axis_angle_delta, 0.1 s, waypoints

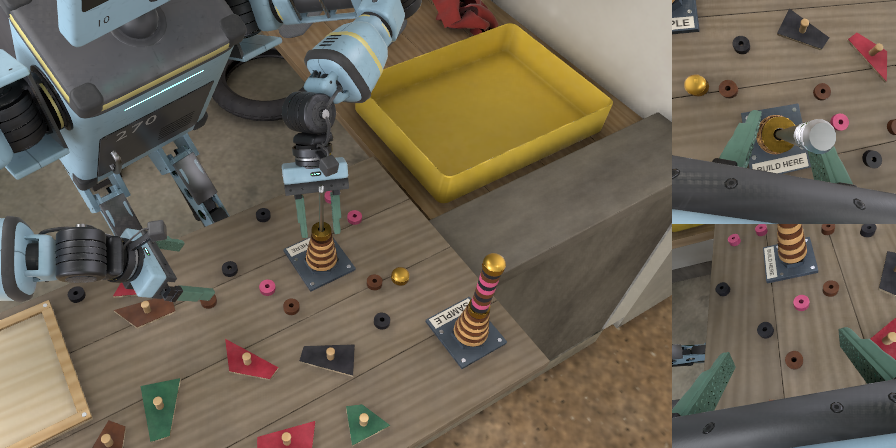R 451 -159 117, 12 70 -71, 99 -16 0, 110. L 533 64 119, 46 -29 -84, -56 -83 -2, 48. Base. Camera 1081 -412 1033, -46 43 -78, 67 74 1

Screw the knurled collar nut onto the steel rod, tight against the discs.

right position: 0.0 -0.1 0.0
left position: 0.0 0.0 0.0; rotation: 0.43 0.11 0.89 0.2
base: 0.0 0.1 0.0
